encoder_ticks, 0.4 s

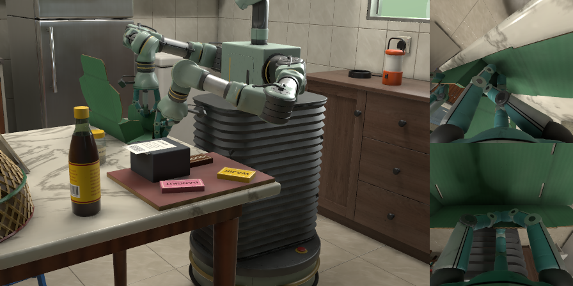R joints 105 18 -95 97 -110 106 -17, 472 -29 54, 1 1 -100, -47 -88 -1, 0, tips 0 -6 142, 6 2 141, -9 4 141. L joints 80 48 -68 106 -110 95 121, 494 152 29, 7 -47 -88, -2 88 -47, 29, tips 0 -34 130, 13 -12 156, -14 -8 155. Torso joints 138. Base. Camera 1194 1570 453, -51 -81 -27, -85 53 2
3246,2249,968,3157,801,3253,1858,0,0,-6,142,6,2,141,-9,4,141,2955,2594,1270,3256,800,3131,3421,29,0,-34,130,13,-12,156,-14,-8,155,138,0,0,2048

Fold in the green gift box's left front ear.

3235,2249,961,3160,795,3247,1862,11,0,10,133,-14,-8,126,13,-7,127,3017,2433,1193,3063,837,3250,3361,30,0,-33,130,14,-13,156,-16,-8,155,138,0,0,2048
